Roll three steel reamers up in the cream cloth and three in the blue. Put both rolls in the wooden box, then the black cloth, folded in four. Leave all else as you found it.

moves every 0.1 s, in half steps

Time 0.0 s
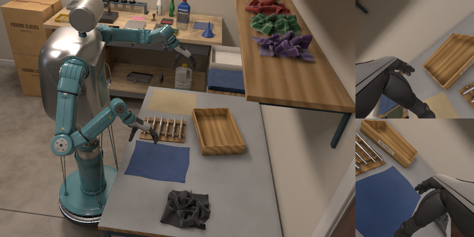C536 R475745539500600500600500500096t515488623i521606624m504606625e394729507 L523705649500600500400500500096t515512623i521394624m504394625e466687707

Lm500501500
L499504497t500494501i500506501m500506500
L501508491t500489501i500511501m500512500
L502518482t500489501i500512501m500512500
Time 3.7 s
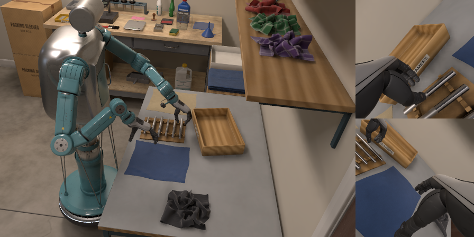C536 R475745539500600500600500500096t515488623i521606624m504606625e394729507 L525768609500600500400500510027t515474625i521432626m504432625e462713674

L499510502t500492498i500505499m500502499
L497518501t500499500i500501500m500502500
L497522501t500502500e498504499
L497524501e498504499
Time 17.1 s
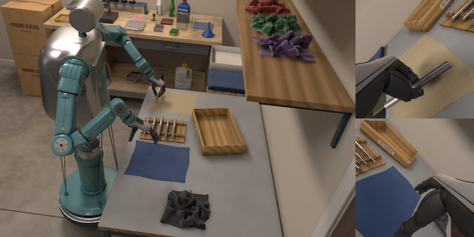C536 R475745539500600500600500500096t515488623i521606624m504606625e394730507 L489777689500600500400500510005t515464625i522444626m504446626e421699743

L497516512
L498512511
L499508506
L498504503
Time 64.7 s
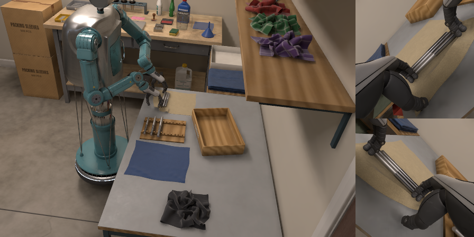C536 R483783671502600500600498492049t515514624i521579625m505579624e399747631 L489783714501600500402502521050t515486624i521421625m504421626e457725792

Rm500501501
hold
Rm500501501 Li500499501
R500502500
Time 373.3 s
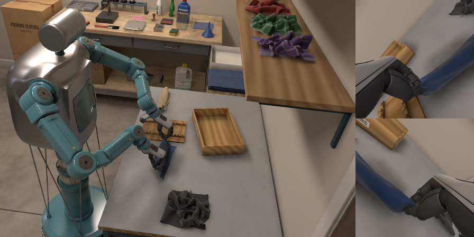C536 R493768521500600500599500486001t516534625i522551626m507551625e423718467 L501768575500600500401500514000t516462624i521448625m505449624e456709648

R500460500 L502460501
R498458499 L499458502e509478508
R498456499 L499458502e510476506
R500458500 L500458500
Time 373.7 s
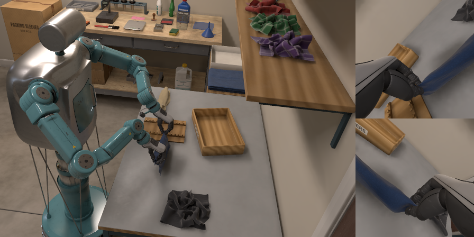C536 R493760521500600500599500485001t516534625i522551626m507551625e424715465 L501760575500600500401500514000t516462624i521448625m505449624e457705649

R500460500 L500460500
R500462500 L500462500
R500466500e510482495 L500466500
R498472499 L500470500
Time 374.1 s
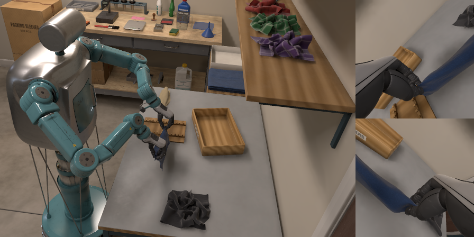C536 R493752521500600500599500485001t516534625i522551626m507551625e426712464 L501752575500600500401500514000t516462624i521448625m505449624e459702650

R500480500 L499480502
R500486500 L499486502
hold
hold
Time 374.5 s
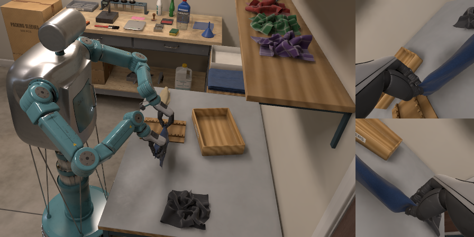C536 R493750521500600500599500486001t516534625i522551626m507551625e427711464 L501750575500600500401500514000t516462624i521448625m505449624e459701650

hold
hold
L500498500
hold
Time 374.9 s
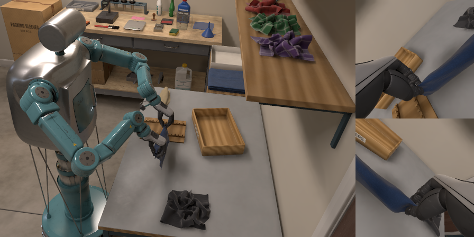C536 R493750521500600500599500486001t516534625i522551626m507551625e427711464 L501750575500600500401500514000t516462624i521448625m505449624e459701650

hold
hold
hold
hold
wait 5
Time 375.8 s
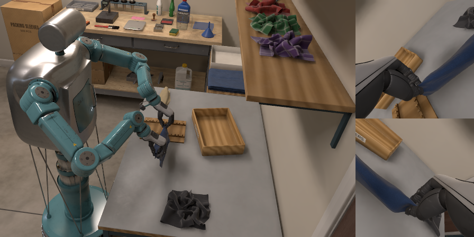C536 R493750521500600500599500486001t516534625i522551626m507551625e427711464 L501750575500600500401500514000t516462624i521448625m505449624e459701650

B500502501
B502509503
B506522507
B510535512
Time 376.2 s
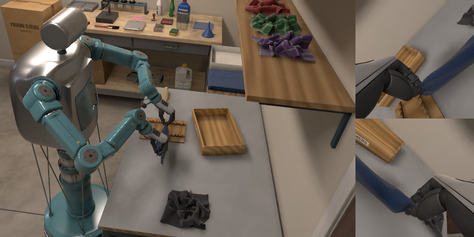C536 R496750528500600500599500487001t516534625i522551626m507551625e430711469 L503750582500600501401500513000t516462624i521448625m505449624e460701655

B512546517
B514553519
B515557520
B515559521
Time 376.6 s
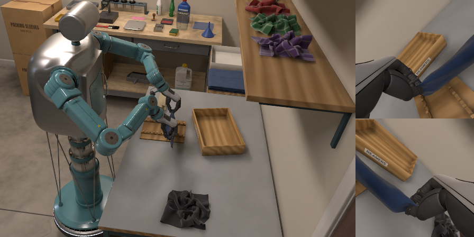C536 R508750559500600500600500493001t516534625i522551626m507551625e444711494 L512750613500600500400500507000t516462624i521448625m505449624e464701681

B514557520
B513551518
B511542515
B508531511
